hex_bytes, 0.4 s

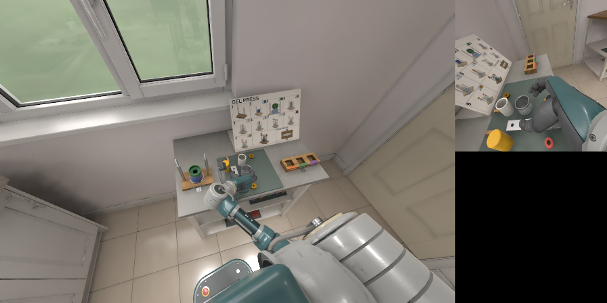R 65 633 383, 1 62 79, 100 1 -2, 63, tips 15 8 124, 24 86 126, 6 86 126, -10 40 66, -21 39 59. Base. Head -26 51. Camera 736, 0 78 63, 100 0 0

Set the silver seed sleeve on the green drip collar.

7ED8FD91E7C781781057E800800800800800800800800800800800800800800800800800800800800
